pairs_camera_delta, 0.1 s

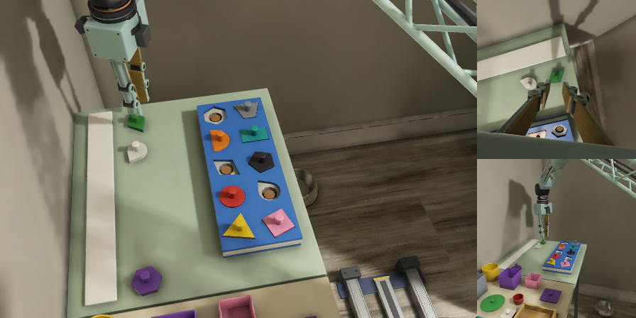R -237 -139 1103, 2 63 78, 23 -76 61, 34. Camera 1644, 0 -62 -79

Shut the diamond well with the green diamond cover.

position x=-18 y=+9 z=+10 rotation rx=+0.4 ry=-1.0 rz=+0.8
